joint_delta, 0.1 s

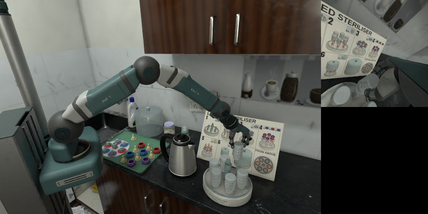R joints 9 55 74 13 0, 763 -102 223, 0 0 -100, 99 -17 0, 40, tips 15 19 124, 24 74 125, 6 74 126. Torso joints 805. Base. Camera 164 -662 752, 33 86 -38, 92 -38 -7

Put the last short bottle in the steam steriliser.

R514521497482497486t501510498i499496499m500495498 B500500500
